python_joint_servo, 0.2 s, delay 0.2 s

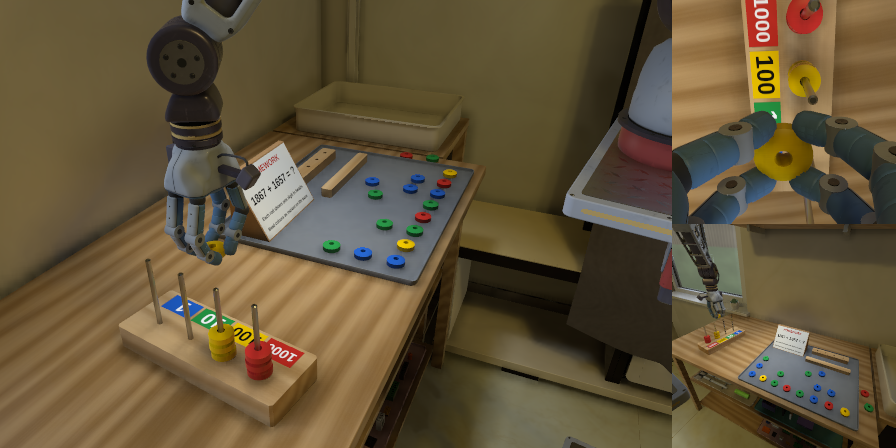R joints -39 55 87 0 38 -52, 656 399 204, 0 -1 -100, -2 100 -1, 9, tips 19 -12 145, 18 13 146, -18 11 145, -18 -13 146. Torso joints 578. Base. Camera 178 822 587, 48 -73 -49, -83 -55 1
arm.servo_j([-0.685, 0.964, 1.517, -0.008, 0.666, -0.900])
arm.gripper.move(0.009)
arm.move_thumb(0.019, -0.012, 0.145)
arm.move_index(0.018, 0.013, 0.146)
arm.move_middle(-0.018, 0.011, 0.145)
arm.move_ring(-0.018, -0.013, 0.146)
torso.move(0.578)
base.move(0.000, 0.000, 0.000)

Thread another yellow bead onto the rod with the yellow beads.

arm.servo_j([-0.715, 0.979, 1.476, -0.001, 0.690, -0.874])
arm.gripper.move(0.000)
arm.move_thumb(0.018, -0.003, 0.142)
arm.move_index(0.018, -0.001, 0.140)
arm.move_middle(-0.018, -0.002, 0.140)
arm.move_ring(-0.018, 0.002, 0.140)
